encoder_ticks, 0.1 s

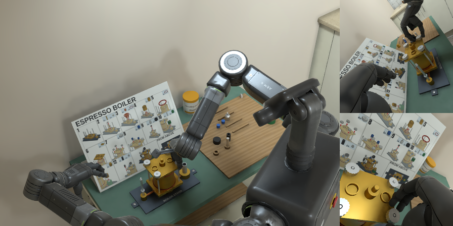R joints 107 15 -117 111 69 -93 141, 443 -85 153, 3 -3 -100, 73 -69 4, 26, tips 14 26 125, 25 67 126, 6 67 126, -10 42 57, -22 41 52. L joints 78 22 -44 31 102 -99 -87, 596 195 208, -4 -28 -96, 10 95 -28, 96, tips 15 12 123, 21 -106 124, 4 -106 125, -13 -107 122, -28 -104 102. Torso joints 290. Base. Camera -147 727 1281, 45 -60 -66, -83 -56 -6
3262,2221,713,3311,2828,992,3647,26,14,26,125,25,67,126,6,67,126,-10,42,57,-22,41,52,2931,2301,1546,2401,3212,925,1054,96,15,12,123,21,-106,124,4,-106,125,-13,-107,122,-28,-104,102,290,0,0,2048

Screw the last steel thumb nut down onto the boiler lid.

3293,2315,663,3418,2659,1167,3420,29,14,24,125,24,68,126,7,68,126,-10,41,60,-22,39,56,2931,2299,1545,2395,3211,925,1049,96,15,12,123,21,-106,124,4,-106,125,-13,-107,122,-28,-104,102,291,0,0,2048
